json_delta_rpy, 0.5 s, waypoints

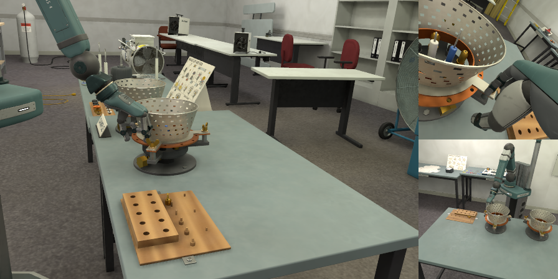R 465 216 113, 0 15 -99, 97 25 4, 25, tips 15 19 124, 16 73 125, 6 44 74. Base. Camera 1071 -600 459, -40 86 -32, 90 44 5

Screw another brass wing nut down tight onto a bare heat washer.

{"arm": {"position": {"x": 23.6, "y": 15.0, "z": 1.0}, "rotation": {"roll": 0.2, "pitch": 0.0, "yaw": -0.3}, "thumb": {"thumb_x": 0.0, "thumb_y": 0.1, "thumb_z": 0.0}, "index": {"index_x": -0.4, "index_y": 1.5, "index_z": 0.1}, "middle": {"middle_x": 0.0, "middle_y": 0.1, "middle_z": -0.5}}}
